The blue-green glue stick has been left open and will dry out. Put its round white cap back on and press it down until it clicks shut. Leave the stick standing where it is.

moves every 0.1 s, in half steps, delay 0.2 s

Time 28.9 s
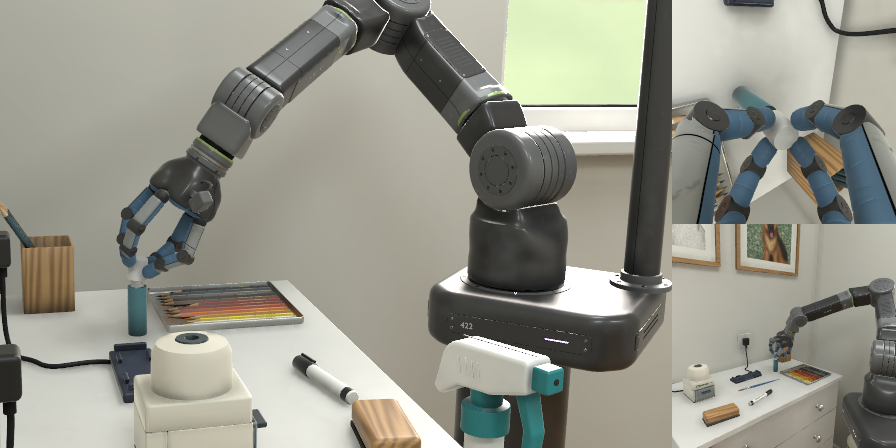C512 R436585585448584485422462550023t500479645i519500645m500518644r481500645e519504666

hold
Rr505500498
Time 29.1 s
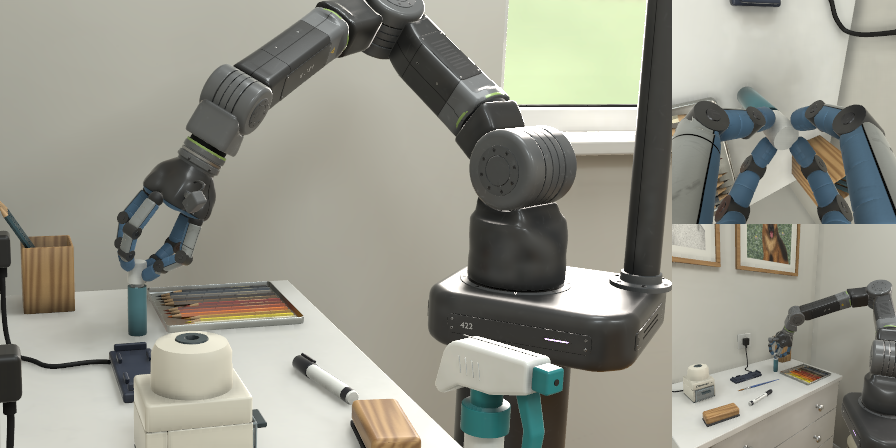C512 R436586585452586486421464549023t500479645i519500645m500518644r481500645e517505665

R500502500
hold
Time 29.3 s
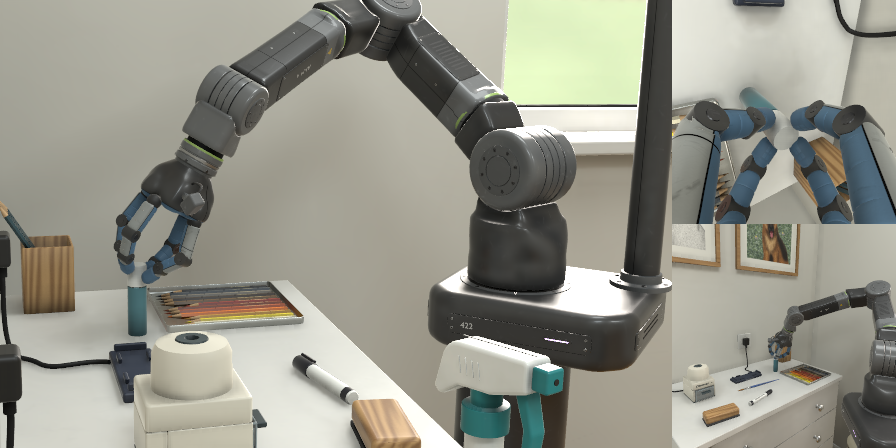C512 R436587585453587486420465549023t500479645i519500645m500518644r481500645e517506665

hold
Rt500501500i497500499m500498499r503500499
Rt500501500i499500500m500499500r501500500
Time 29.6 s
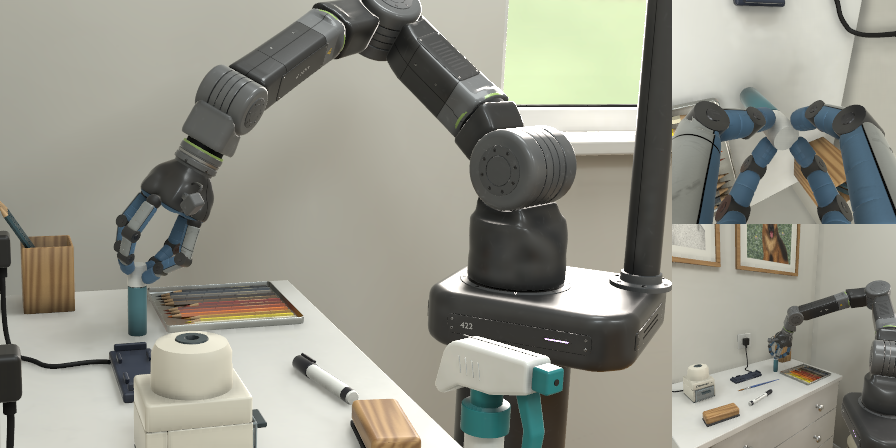C512 R436587585453587486420465549023t500479645i519500645m500518644r481500645e517506665

Rt500499500i501500500m500501500r499500500
Rt500498500i502500500m500502500r498500500
Rt500497500m500502500r498500500
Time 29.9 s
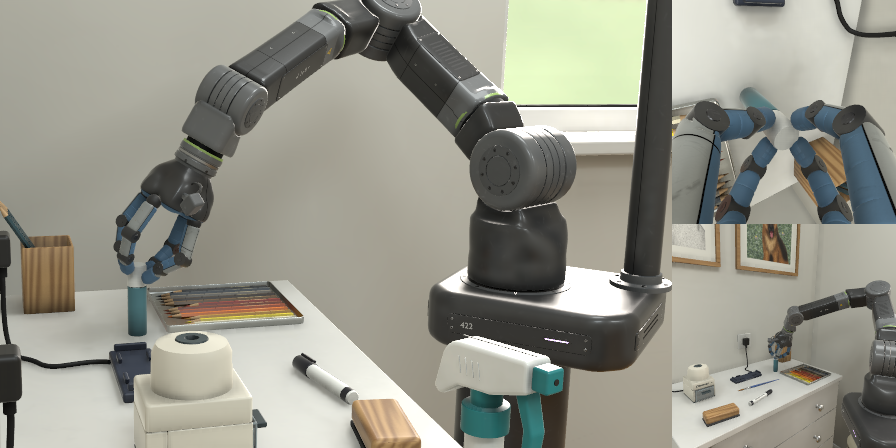C512 R436587585453587486421465549024t500479645i519500645m500519645r481500645e517506665

Rr498500500
Rt500499500i502500500m500502500r498500500
Rt500499501i504500501m500504501r496500501
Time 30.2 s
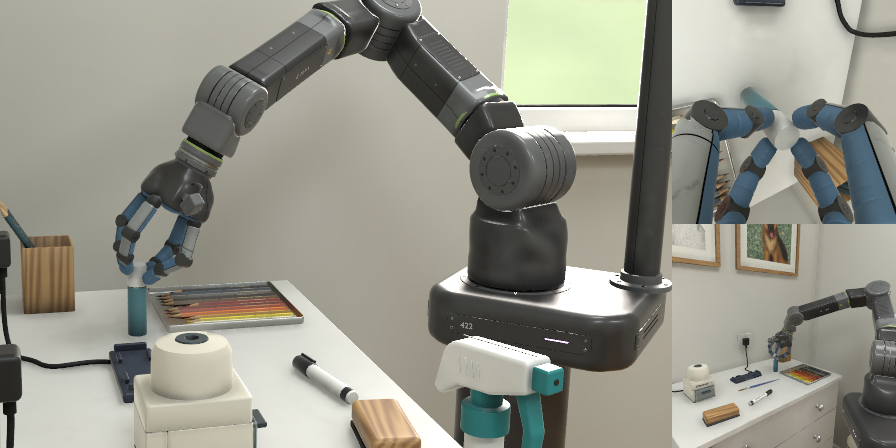C512 R436587585453587486420465549028t500476645i521500645m500521645r479500645e517506665

R500492500t500498501i504500501m500505501r496500501
R500476500i504500501r496500501
R500462500t500498501m500503501
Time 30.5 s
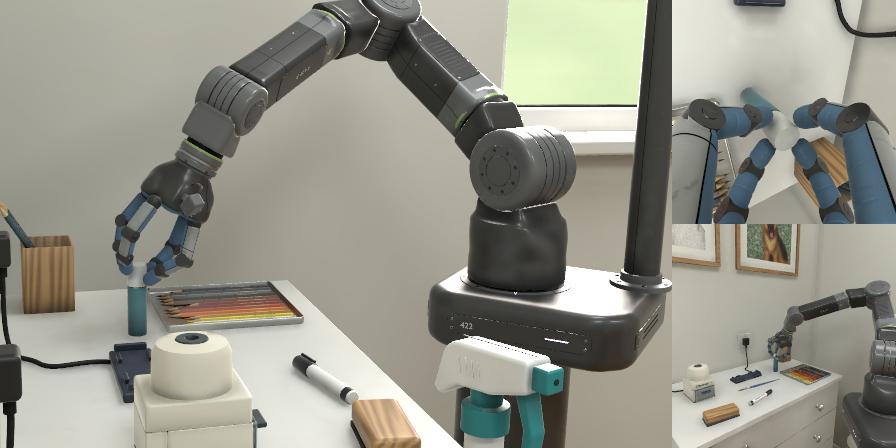C512 R436587585453587486420465549031t500476645i523500645m500523645r477500646e517506665

R503456499m500502501
R504462500t500504501i496500501m500497501r504500501
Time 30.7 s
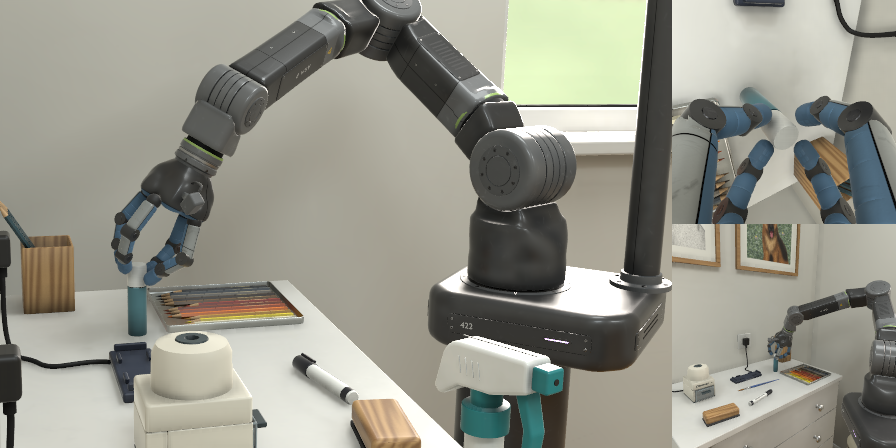C512 R436585585453587486420465549035t500474646i525500646m500525646r475500646e518505665

R504474500t500505500
Rt500505500m500496500r505500500
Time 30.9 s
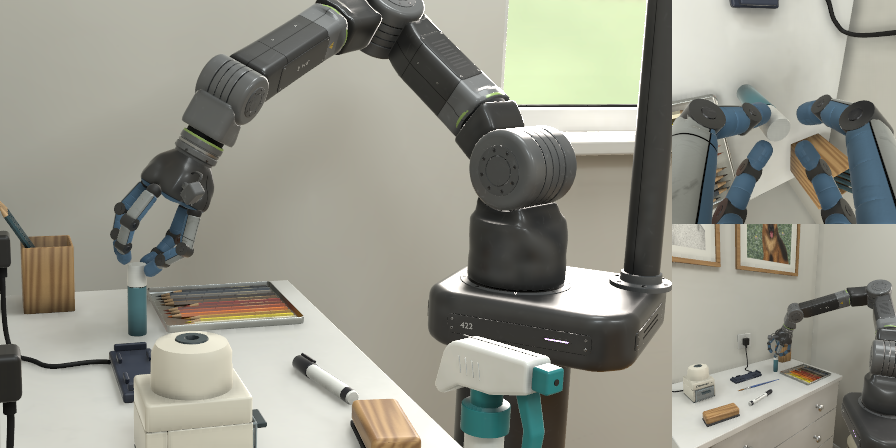C512 R436581585453587486420465549037t500474647i526500646m500526646r474500646e519504666

R500496500t500506500i494500500m500495500r506500500
R500502500t500505500i494500500m500495500r506500500
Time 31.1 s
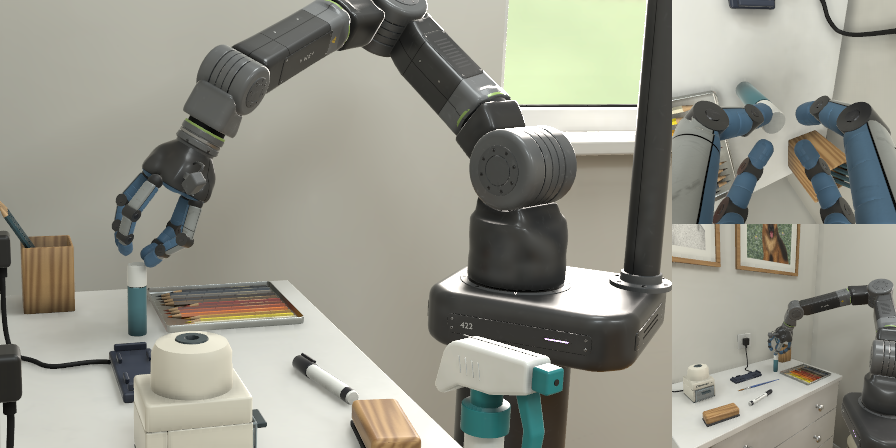C512 R437579585453587486421465549030t500478647i523500647m500524647r477500647e519504666

Rt500505500i494500500m500495500r506500500
R500506500t500506500i494500500m500495500r506500500
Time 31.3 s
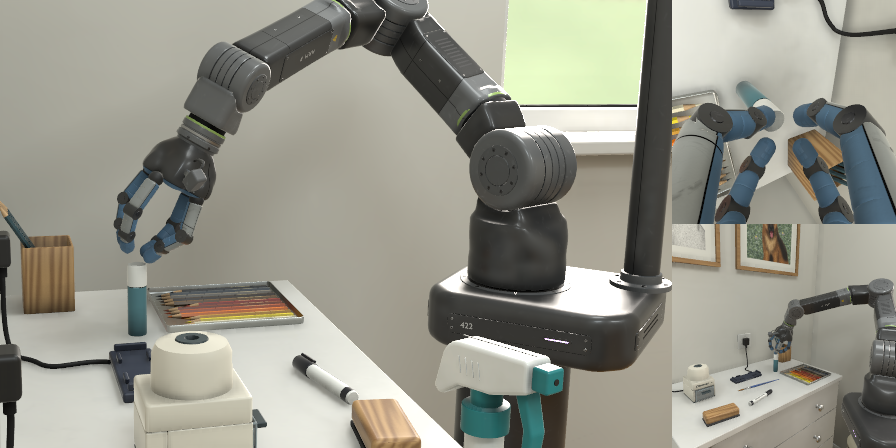C512 R437579585453587486421465549025t500481647i520500647m500521647r480500647e519504666

Rt500505500i494500500m500495500r506500500
R500506500t500505500i494500500m500495500r506500500
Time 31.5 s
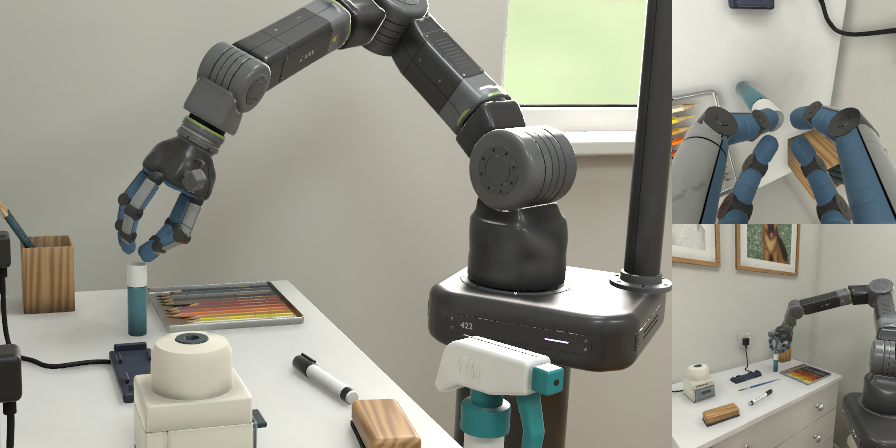C512 R437579585453587486421465549019t500483647i517500647m500518647r483500647e519504666

Rt500506500i493500499m500495500r506500499
R500504500t500505500i493500499m500494500r507500499
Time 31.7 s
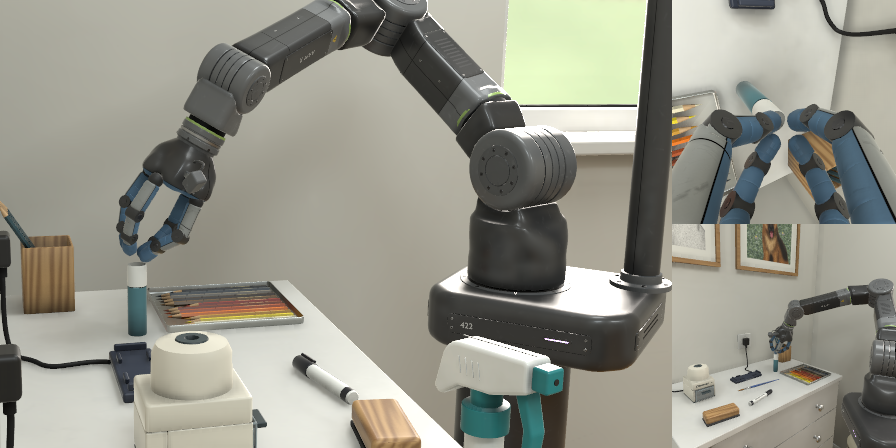C512 R437580585453587486421465549013t500487647i514500647m500516647r486500647e519504666

Rt500506500i494500500m500494500r506500500
Rt500506499i494500499m500494499r506500499
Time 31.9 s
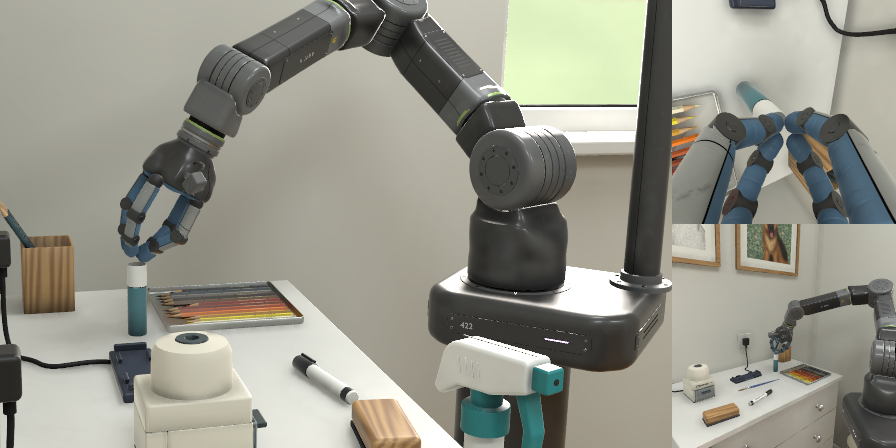C512 R437580585453587486421465549007t500490647i510500647m500513647r489500647e519504666

Rt500505499m500493499
Rt500506497i493499496m500493497r507499496
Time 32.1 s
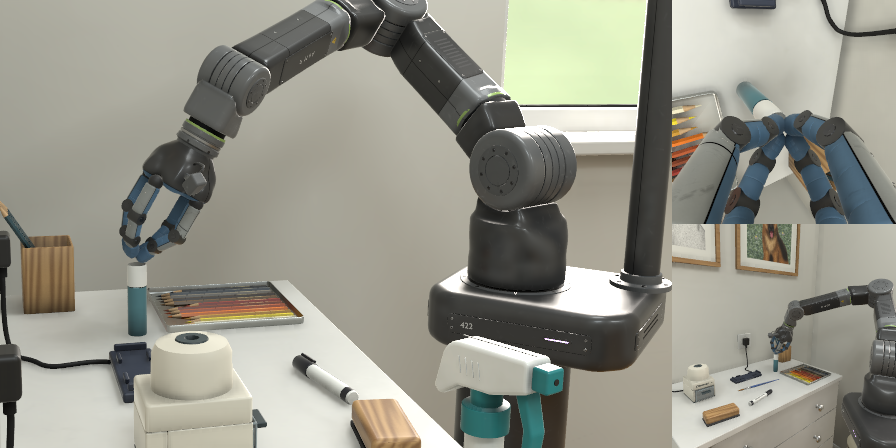C512 R437580585453587486420465549004t500491648i509500648m500511648r491500648e519504666

Rt500507496i491499495m500491495r509499495
Ri490499495m500492495
Rm500492496
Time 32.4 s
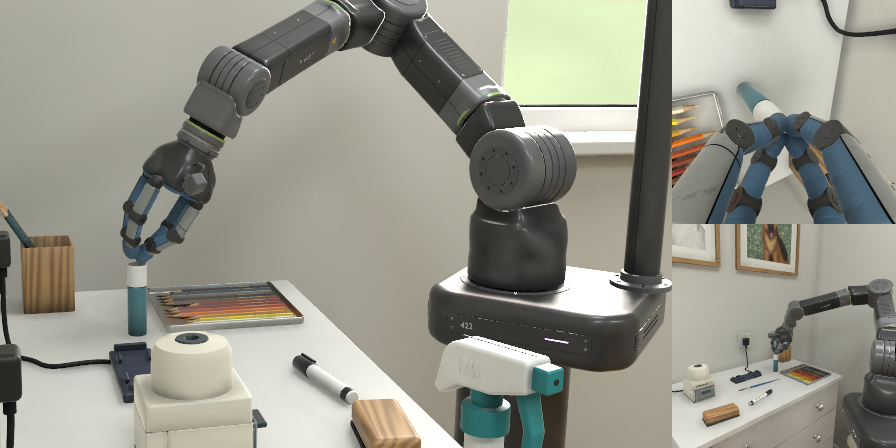C512 R437580585453587486420465549002t500492648i508501648m500510648r492501648e519504666

R500504500
R500508500i492500496r508500496
R500512500t500506497
R503516499
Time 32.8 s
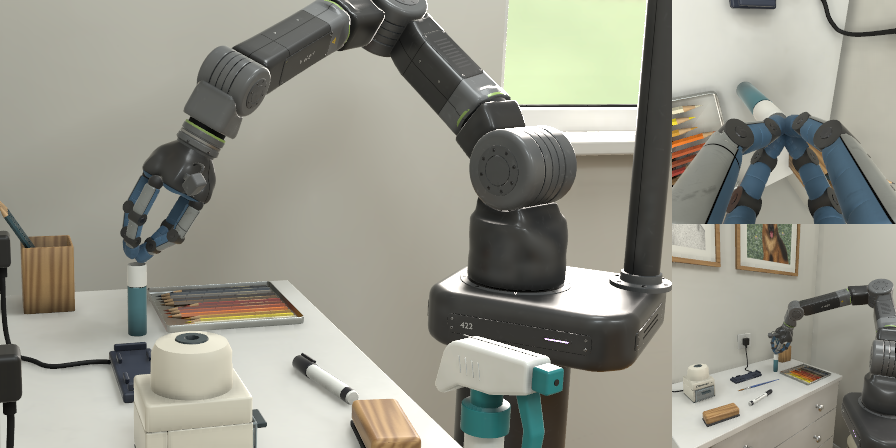C512 R437581585453587486421465549002t500492648i508501648m500510648r492501648e519504666

R503520499i492500496m501492496
R504528500t500506496i491500495m501491495r509500495
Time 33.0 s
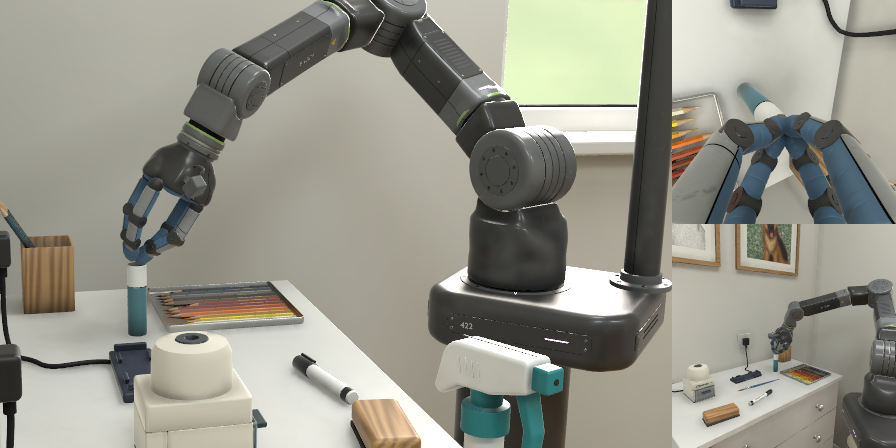C512 R437581585453587486421464549001t500493647i508501648m500510648r492501648e519504666

R504534500t500508495i486499492m500486492r514499492
R504538500t500509495i483498491m500483491r516498492
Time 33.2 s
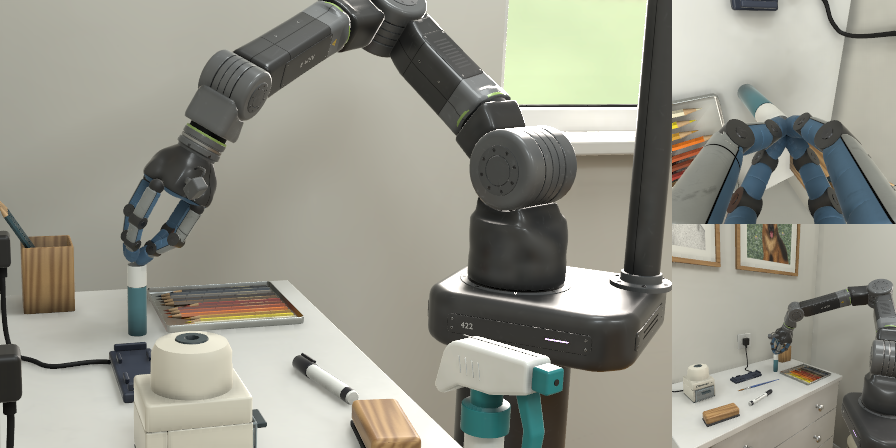C512 R437582585452587486421464549001t500495646i509502648m500511648r492503647e519504665

R503538502
R502538504i483497491
